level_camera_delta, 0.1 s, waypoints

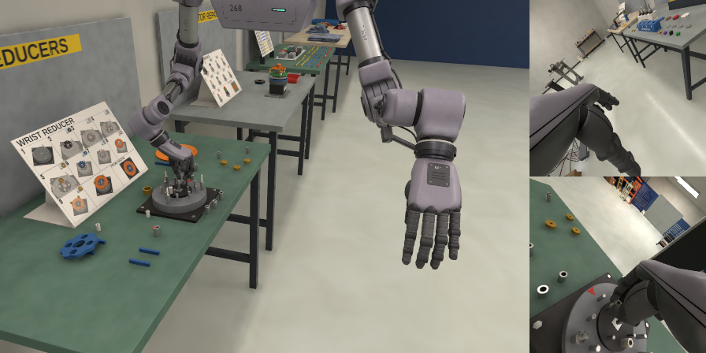R -265 606 1166, 0 100 -3, 100 0 8, 3, tips 15 37 124, 21 55 125, 5 55 125, -12 43 55, -28 40 51. L 263 392 541, 0 100 0, 26 0 97, 96, tips 15 12 123, 26 -105 124, 5 -106 125, -16 -106 122, -40 -102 103. Base. Camera 692, 1 46 89, 100 -3 0

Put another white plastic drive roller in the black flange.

R500506499503500500497t501509497i500496498m500497498r500500500l500499501 L500500500
